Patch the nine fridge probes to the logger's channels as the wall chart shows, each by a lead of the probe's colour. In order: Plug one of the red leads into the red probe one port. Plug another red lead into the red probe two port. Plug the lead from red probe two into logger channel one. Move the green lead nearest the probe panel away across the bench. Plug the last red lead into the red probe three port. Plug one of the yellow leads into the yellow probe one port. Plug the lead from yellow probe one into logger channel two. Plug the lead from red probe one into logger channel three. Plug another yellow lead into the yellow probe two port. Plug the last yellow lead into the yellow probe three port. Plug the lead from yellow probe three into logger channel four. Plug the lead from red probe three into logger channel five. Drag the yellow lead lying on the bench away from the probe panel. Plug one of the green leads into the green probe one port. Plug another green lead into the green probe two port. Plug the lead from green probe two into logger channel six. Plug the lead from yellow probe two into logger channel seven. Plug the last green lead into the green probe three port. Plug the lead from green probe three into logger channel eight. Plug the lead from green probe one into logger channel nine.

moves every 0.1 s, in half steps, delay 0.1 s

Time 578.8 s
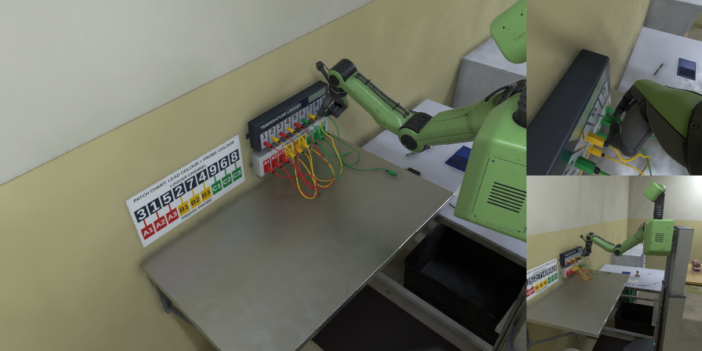C540 R535711576444583500564543564001t517536606i518557608m507545562r489543556e595688511

R502498497
R503494495
R503490495t504521487i505479485
R501492498t503517490i504482488m500501499r500501499
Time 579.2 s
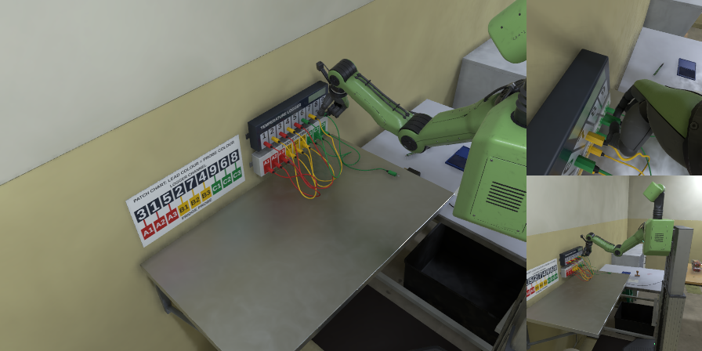C540 R535710575444583500564543564000t517536606i519557608m507545562r489543556e596688511

R498496503t502513494i503486492
R496500507t501510495i502488493
R496500507
R492498505t502512494i502487492m500500501r500500501
